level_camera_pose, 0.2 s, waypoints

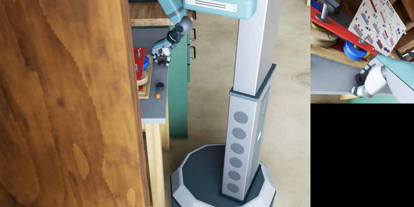R -26 971 1496, 0 100 0, -85 0 53, 28, tips 15 17 124, 15 76 125, 6 44 72. Base. Camera 1847, -4 63 77, 100 6 0
R494743624500600500415500553028t500500500i500500500m500500500 B500500500

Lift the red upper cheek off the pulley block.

Rm500500502
